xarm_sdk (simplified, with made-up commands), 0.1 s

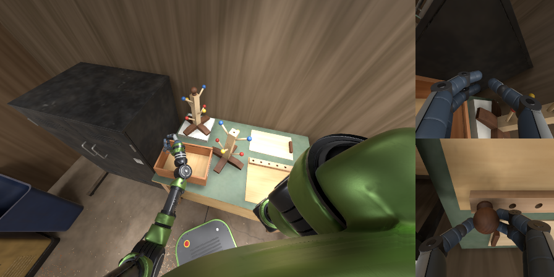R 224 -736 72, 37 -20 -91, 48 88 0, 30, tips 0 -22 144, 12 26 146, -12 24 146. L 639 16 227, 93 31 -21, 36 -59 72, 10, tips 0 14 145, 12 -13 147, -12 -14 147. Camera 101 -29 882, 56 -21 -80, -36 -93 0
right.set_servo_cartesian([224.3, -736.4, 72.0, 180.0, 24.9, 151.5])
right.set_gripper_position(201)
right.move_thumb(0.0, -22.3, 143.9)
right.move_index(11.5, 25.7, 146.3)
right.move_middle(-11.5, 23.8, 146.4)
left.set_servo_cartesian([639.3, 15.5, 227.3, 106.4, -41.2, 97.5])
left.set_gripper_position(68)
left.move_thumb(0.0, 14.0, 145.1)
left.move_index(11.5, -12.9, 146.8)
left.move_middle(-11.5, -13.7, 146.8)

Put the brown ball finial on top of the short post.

right.set_servo_cartesian([224.2, -736.9, 75.0, 180.0, 24.9, 151.5])
right.set_gripper_position(103)
right.move_thumb(0.0, 8.7, 128.3)
right.move_index(11.5, -2.0, 135.4)
right.move_middle(-11.5, -4.3, 135.4)
left.set_gripper_position(72)
left.move_thumb(0.0, 14.2, 145.2)
left.move_index(11.5, -12.8, 146.2)
left.move_middle(-11.5, -13.8, 147.0)
